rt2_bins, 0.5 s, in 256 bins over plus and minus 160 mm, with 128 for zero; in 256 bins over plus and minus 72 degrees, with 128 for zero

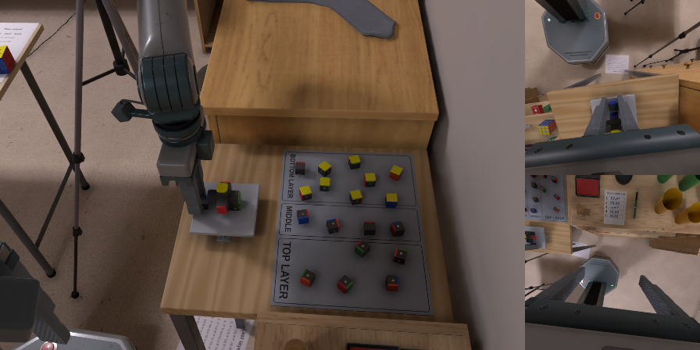R 422 -131 1196, 0 0 -100, 0 -100 0, 128. L 413 295 907, 0 -1 -100, -8 100 -1, 24. Base. Camera 648 -197 1603, -14 62 -77, 98 17 -5

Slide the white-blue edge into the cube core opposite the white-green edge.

0 128 128 128 128 128 128 0 121 128 128 128 128 128 207 128 128 128
